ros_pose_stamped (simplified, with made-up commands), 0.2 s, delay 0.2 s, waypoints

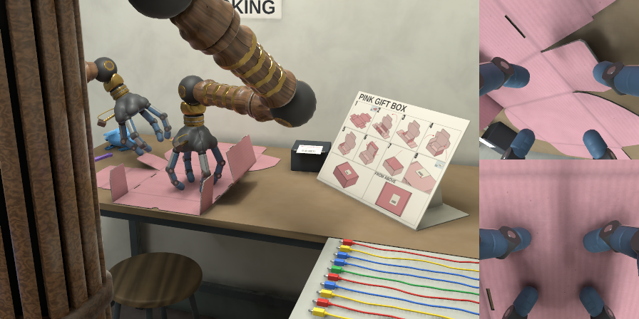R 617 -39 19, -1 -1 -100, 71 71 -1, 81, tips 0 -53 178, 48 -1 177, 0 47 176, -48 0 177. L 760 183 84, 8 -54 -84, -12 83 -54, 96, tips 0 61 180, 55 0 179, 0 -54 179, -55 0 179. Base. Camera -822 -729 626, 89 34 -32, 35 -94 -1
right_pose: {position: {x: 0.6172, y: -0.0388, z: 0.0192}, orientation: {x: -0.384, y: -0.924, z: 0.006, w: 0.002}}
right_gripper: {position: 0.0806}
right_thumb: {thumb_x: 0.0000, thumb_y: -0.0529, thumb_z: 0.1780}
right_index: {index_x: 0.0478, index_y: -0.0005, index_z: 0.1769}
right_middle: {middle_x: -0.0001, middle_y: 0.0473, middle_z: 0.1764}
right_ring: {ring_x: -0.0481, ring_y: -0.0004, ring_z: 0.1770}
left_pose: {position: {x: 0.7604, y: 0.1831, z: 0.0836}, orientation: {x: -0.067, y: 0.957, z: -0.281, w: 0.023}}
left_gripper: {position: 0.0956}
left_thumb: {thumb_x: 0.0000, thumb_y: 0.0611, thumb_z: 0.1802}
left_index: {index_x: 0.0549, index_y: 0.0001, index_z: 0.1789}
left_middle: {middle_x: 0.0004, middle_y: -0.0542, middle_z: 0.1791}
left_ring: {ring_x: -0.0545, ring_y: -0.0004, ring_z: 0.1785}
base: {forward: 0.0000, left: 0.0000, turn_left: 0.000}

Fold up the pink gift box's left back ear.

right_pose: {position: {x: 0.6170, y: -0.0387, z: 0.0081}, orientation: {x: -0.383, y: -0.924, z: 0.002, w: 0.001}}
right_gripper: {position: 0.0875}
right_thumb: {thumb_x: 0.0000, thumb_y: -0.0538, thumb_z: 0.1790}
right_index: {index_x: 0.0530, index_y: -0.0004, index_z: 0.1785}
right_middle: {middle_x: -0.0002, middle_y: 0.0526, middle_z: 0.1789}
right_ring: {ring_x: -0.0537, ring_y: -0.0002, ring_z: 0.1787}
left_pose: {position: {x: 0.7594, y: 0.1481, z: 0.1155}, orientation: {x: -0.067, y: 0.955, z: -0.287, w: 0.020}}
left_gripper: {position: 0.0850}
left_thumb: {thumb_x: 0.0000, thumb_y: 0.0502, thumb_z: 0.1779}
left_index: {index_x: 0.0544, index_y: 0.0001, index_z: 0.1790}
left_middle: {middle_x: 0.0004, middle_y: -0.0543, middle_z: 0.1792}
left_ring: {ring_x: -0.0547, ring_y: -0.0004, ring_z: 0.1785}
base: {forward: 0.0000, left: -0.0001, turn_left: -0.001}
